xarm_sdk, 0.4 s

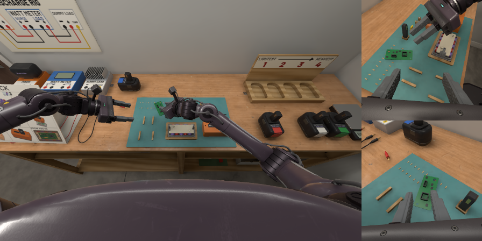R 551 85 982, 56 58 -60, 72 -69 0, 30. L 472 233 1041, 27 -74 -61, -94 -34 0, 73. Base. Head 0 58. Camera 124 2 1529, 53 0 -85, 0 -100 0
right.set_servo_cartesian([551.1, 85.3, 981.9, 179.6, -53.5, 46.4])
right.set_gripper_position(232)
left.set_servo_cartesian([471.9, 233.4, 1041.2, -179.9, -52.1, -69.9])
left.set_gripper_position(564)
base.move(0.0, 0.0, 0.0)
head.move(-0.2, 58.0)

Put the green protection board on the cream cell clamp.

right.set_servo_cartesian([574.6, 107.2, 949.7, 179.0, -53.9, 30.4])
left.set_servo_cartesian([472.2, 233.5, 1041.0, -179.9, -52.1, -69.9])
base.move(0.1, -0.1, 0.0)
head.move(-0.3, 57.9)
